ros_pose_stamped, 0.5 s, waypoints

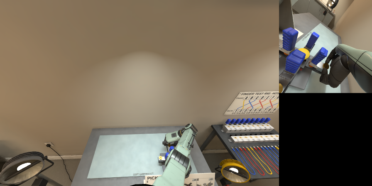R 570 -226 109, 0 1 -100, 3 100 1, 9, tips 22 36 129, 23 77 131, 8 52 90, -14 49 80. Base. Camera 117 6 1010, 80 5 -60, 7 -100 0
pose: {position: {x: 0.5701, y: -0.2265, z: 0.1085}, orientation: {x: 0.014, y: 1.000, z: 0.003, w: 0.001}}
gripper: {position: 0.0092}
thumb: {thumb_x: 0.0221, thumb_y: 0.0361, thumb_z: 0.1293}
index: {index_x: 0.0234, index_y: 0.0767, index_z: 0.1315}
middle: {middle_x: 0.0083, middle_y: 0.0521, middle_z: 0.0899}
ring: {ring_x: -0.0135, ring_y: 0.0488, ring_z: 0.0797}
base: {forward: 0.0000, left: 0.0000, turn_left: 0.000}

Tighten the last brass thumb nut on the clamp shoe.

pose: {position: {x: 0.5700, y: -0.2267, z: 0.1087}, orientation: {x: 0.020, y: 1.000, z: 0.005, w: 0.004}}
gripper: {position: 0.0000}
thumb: {thumb_x: 0.0232, thumb_y: 0.0412, thumb_z: 0.1266}
index: {index_x: 0.0245, index_y: 0.0704, index_z: 0.1284}
middle: {middle_x: 0.0083, middle_y: 0.0514, middle_z: 0.0825}
ring: {ring_x: -0.0135, ring_y: 0.0488, ring_z: 0.0733}
base: {forward: -0.0005, left: 0.0000, turn_left: 0.000}
